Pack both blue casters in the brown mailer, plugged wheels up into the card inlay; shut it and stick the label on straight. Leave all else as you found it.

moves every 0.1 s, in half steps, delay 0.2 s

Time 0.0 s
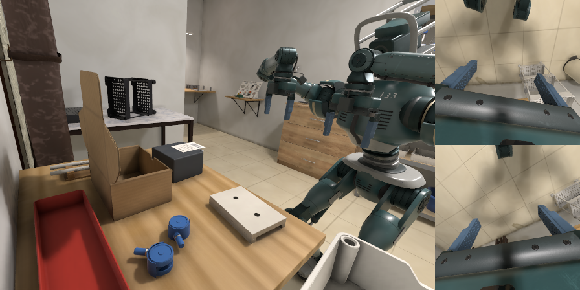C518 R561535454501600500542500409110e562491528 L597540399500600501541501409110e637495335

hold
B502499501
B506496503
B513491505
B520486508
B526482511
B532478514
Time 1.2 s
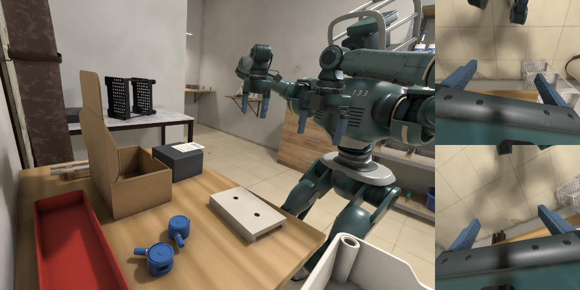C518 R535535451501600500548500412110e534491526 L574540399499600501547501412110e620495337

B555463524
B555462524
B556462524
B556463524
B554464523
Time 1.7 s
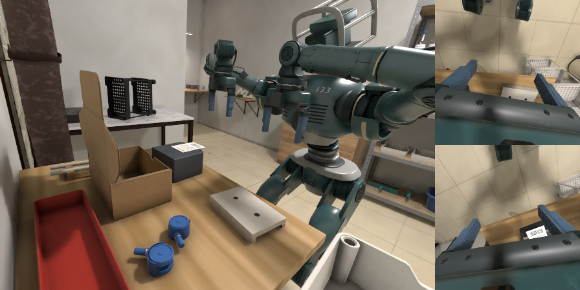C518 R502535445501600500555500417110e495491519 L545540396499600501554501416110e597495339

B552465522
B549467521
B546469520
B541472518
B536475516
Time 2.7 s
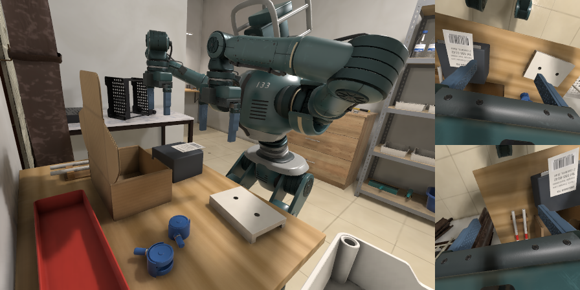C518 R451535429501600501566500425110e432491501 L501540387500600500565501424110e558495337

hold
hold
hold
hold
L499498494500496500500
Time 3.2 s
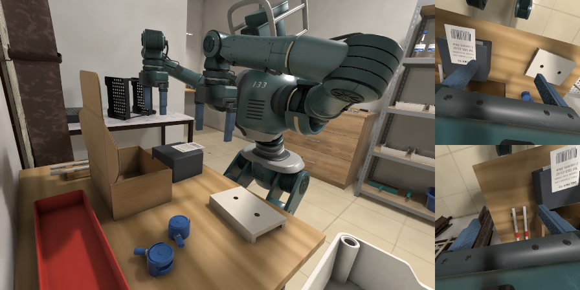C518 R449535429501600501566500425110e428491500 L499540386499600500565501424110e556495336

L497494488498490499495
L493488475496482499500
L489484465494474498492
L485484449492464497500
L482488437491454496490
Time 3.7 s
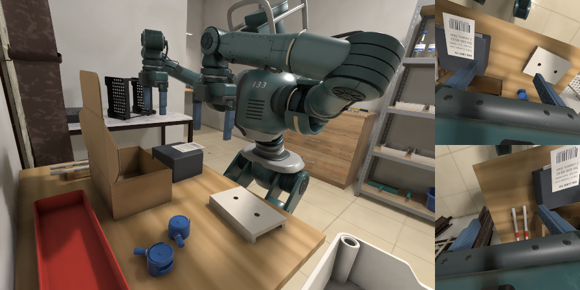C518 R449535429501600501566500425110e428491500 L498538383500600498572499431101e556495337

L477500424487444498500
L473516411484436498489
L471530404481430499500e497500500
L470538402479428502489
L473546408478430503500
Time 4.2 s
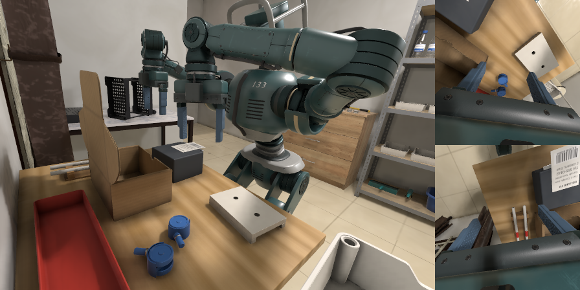C518 R449535429501600500566500425110e428491500 L492538363506599490596492473078e557494337

L476556421478434506492
L480558436480442507500
L484558447482450507496
L491554459486462505500
L495550466490472503500
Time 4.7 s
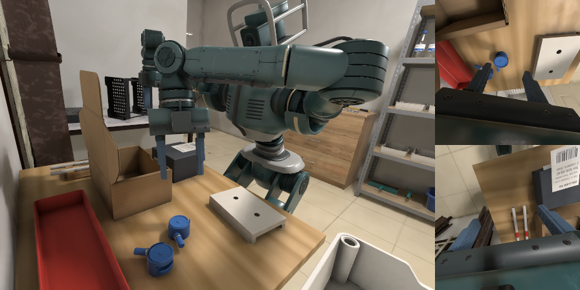C518 R449535429501600501566500425110e428491500 L485551342512597477594496533057e553497337

L498540479493484502500
L501530488
L502516497
L501506498
hold
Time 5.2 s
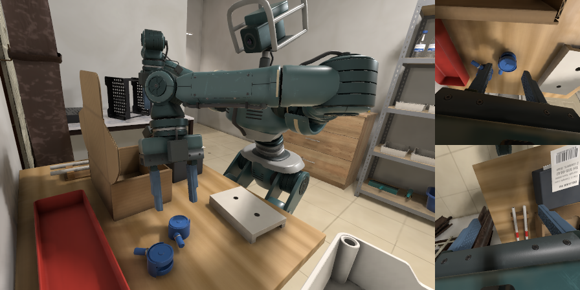C518 R449535429501600501566500425110e428491500 L485562336515595474587500550057e551502336

hold
L501508498
L504516495
L508528493
L509536491
L508538489
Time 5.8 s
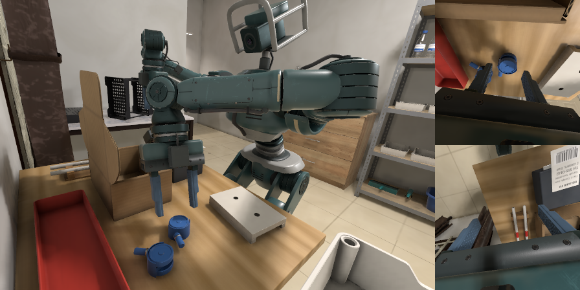C518 R449535429501600501566500425110e428491500 L485564335514595473587501550057e551503336

L505534489500502500500
L506528492e501506498
L504522495
L502510497
hold
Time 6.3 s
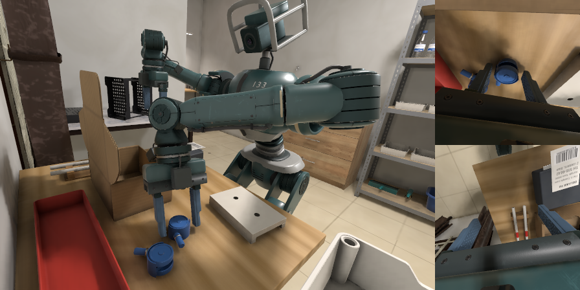C518 R449535429501600501566500425110e428491500 L487573333515595473587500549057e552507335

hold
L499500502500500500497
hold
L500500500500500500497
hold
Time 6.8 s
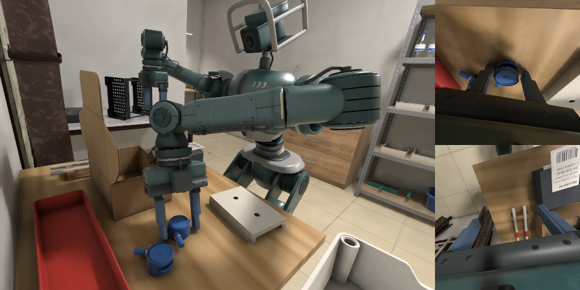C518 R449535429501600501566500425110e428491500 L487574332514595473587501549054e553507335

L500500500500500500497
hold
L500500500500500500497
hold
L500500500500500500497
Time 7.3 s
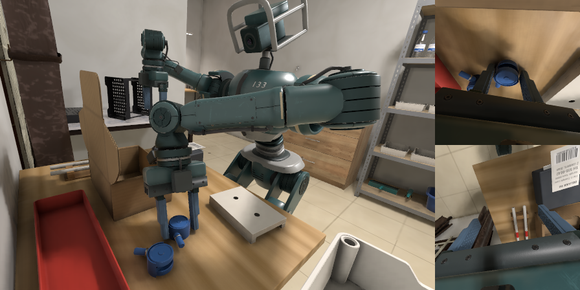C518 R449535429501600501566500425110e428491500 L487574332514595473587501549048e553507335

hold
L500500500500500500497
hold
L500500500500500500497
hold
L500500500500500500497
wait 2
L499486502
L501470506502500501500
L508452516510498507500
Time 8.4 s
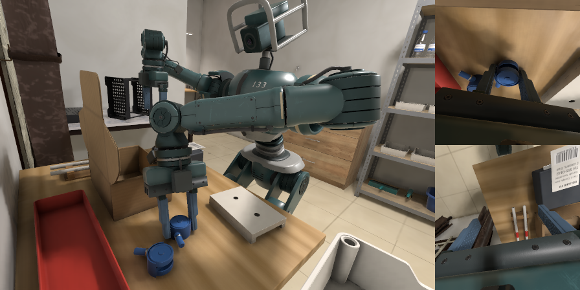C518 R449535429501600501566500425110e428491500 L487574332514595473587501549042e553507335

L521442525521498513500
L537444537532498521500
L551454549542498528500
L559460555548496533500
L564458559551496535500
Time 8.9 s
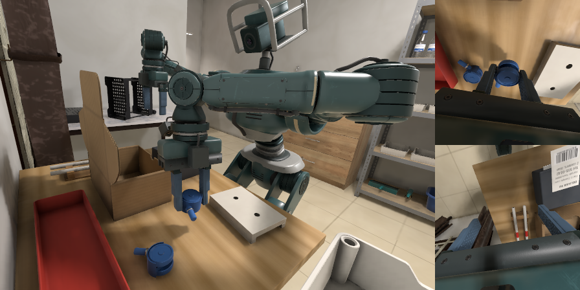C518 R449535429501600500566500425110e428491500 L491562338506599487587502550042e563504333

L564454559554498534500
L556452558554498534500
L516456556554498534500
L474464553554498534500
L468484541555498533500
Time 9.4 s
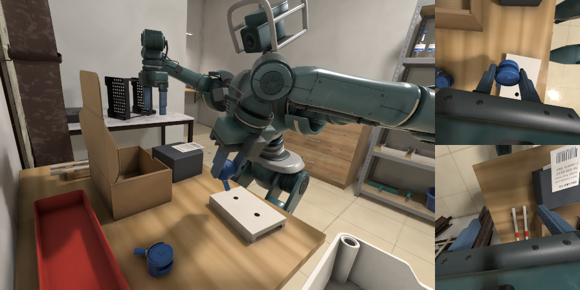C518 R449535429501600500566500425110e428491500 L507551352475592531584505553042e596511333

L492504529555498533500
L531516515554498532500
L560520506550500529500
L566522501541500525500
L554524500531500518500
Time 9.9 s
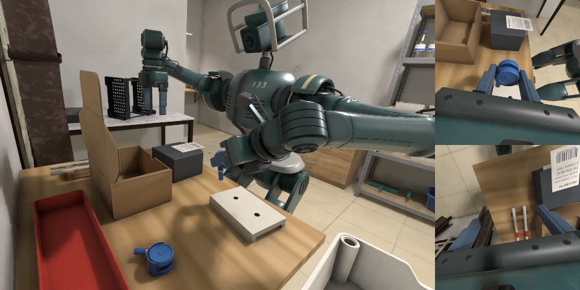C518 R449535429501600501566500425110e428491500 L507548362450552570582502557042e607519337

L532528501519500511500
L513530502
L502520501502502501500
hold
hold
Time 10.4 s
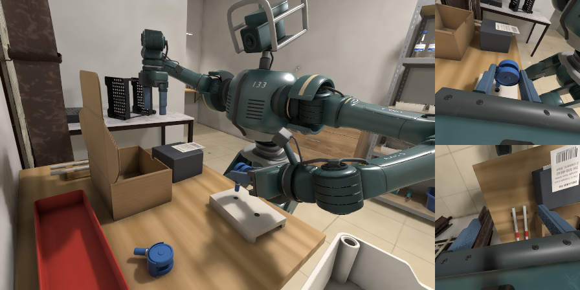C518 R449535429501600500566500425110e428491500 L517555361445531578582501557042e618521342

hold
L500504500501500498500
L500510500504500498500
L502516501504500498500
L500516500503500500500
L500514500
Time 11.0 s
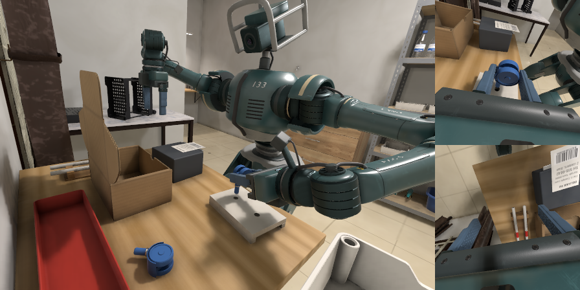C518 R449535429501600501566500425110e428491500 L517556362446530579582500557042e617522342

L500514500
L500512500501500498500
L500508500
L500504500
hold
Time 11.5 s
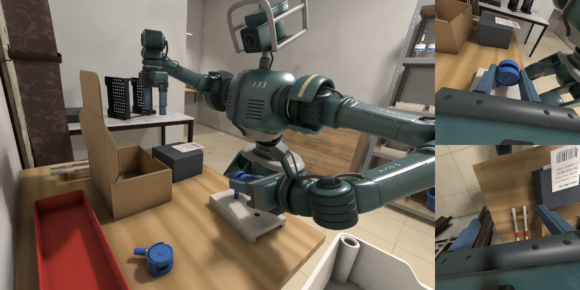C518 R449535429501600501566500425110e428491500 L517560362446529579582498557042e616522341

hold
L500504500
L500508500
L500512500
L500514500
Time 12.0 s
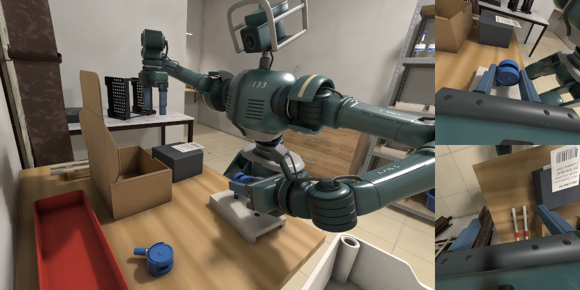C518 R449535429501600501566500425110e428491500 L517561362446529579582498557042e615523341

L500514500
L500510500
hold
L500500500500500500515
hold
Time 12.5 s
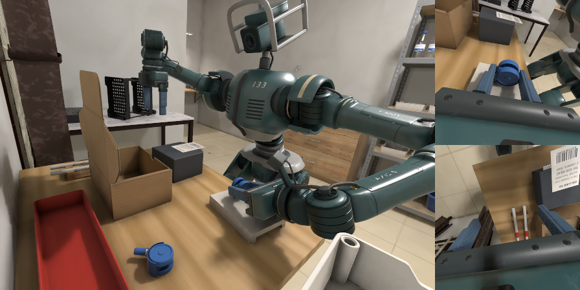C518 R449535429501600501566500425110e428491500 L517564362446529579582498557042e615523341

hold
hold
hold
hold
L500488500
L497472500
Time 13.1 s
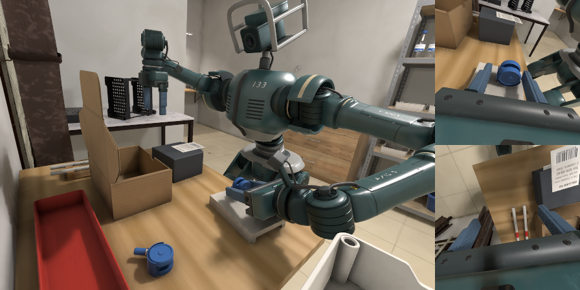C518 R449535429501600501566500425110e428491500 L517564362446529579582498557057e615523341

L486450499497496498500
L468434496495490494500
Re500500500 L435434494491482486500e478482486
L405446490487472478500
L393460474484464474500
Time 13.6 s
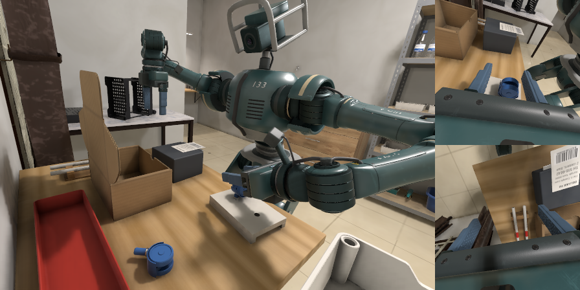C518 R449535429501600501566500425110e428491500 L512553361443533576579497561057e616522341

L401478450484460471500
L427510420484458474500
L457542399483456475500
L487554389485452477500e496488499
L505548388484450478500e509482504
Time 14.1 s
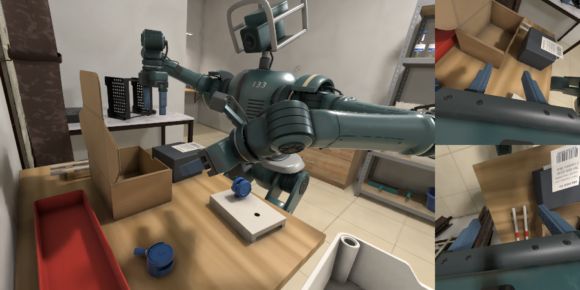C518 R449535429501600501566500425110e428491500 L489548349434557549554491584057e601517334

L514536389484450481500e508486503
L517528396486452482500
L511526414486460485500
L503526435489470487500
L492526464495482494500
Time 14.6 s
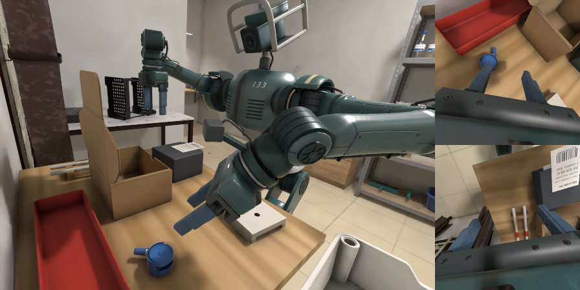C518 R449535429501600501566500425110e428491500 L491558321432573511513497599057e601514334

L486524485
L490516497498498499500
hold
hold
hold
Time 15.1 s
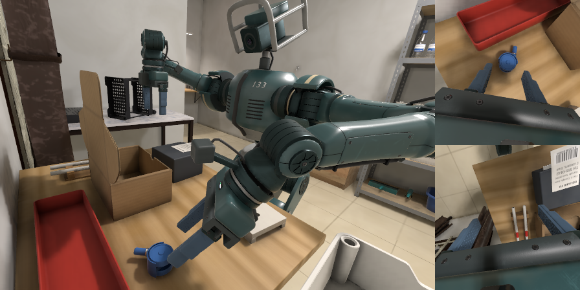C518 R449535429501600501566500425110e428491500 L489563314435576500501501600057e598514333

L496506499
L490514500
L482524501
L477528501
L474530501
L477528501502500501500
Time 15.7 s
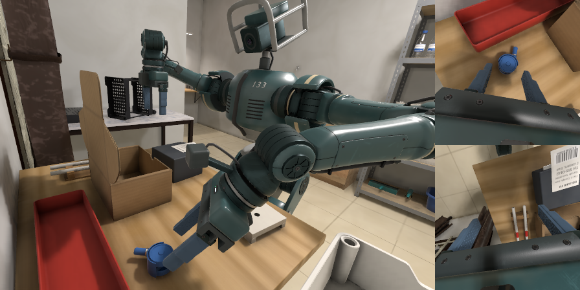C518 R449535429501600501566500425110e428491500 L487566314435576500501501600057e595515333

L482524501
L487516498500500500500
L493508500
hold
hold
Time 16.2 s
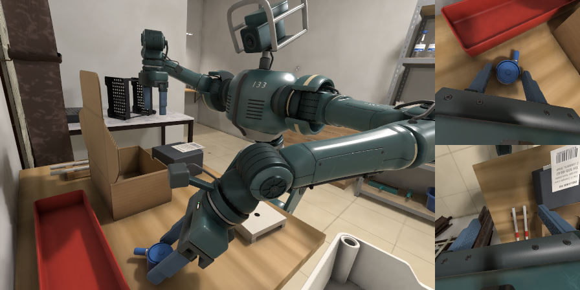C518 R449535429501600501566500425110e428491500 L481572314435576501502500600057e589516331

L500500500500500500497
hold
hold
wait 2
L500500500500500500497
hold
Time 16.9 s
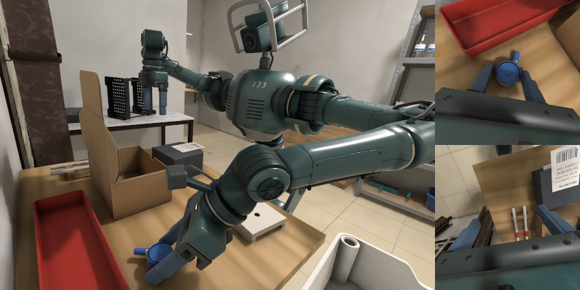C518 R449535429501600501566500425110e428491500 L481573314435576501502500600054e589517331

L500500500500500500497
hold
L500500500500500500497
hold
L500500500500500500497
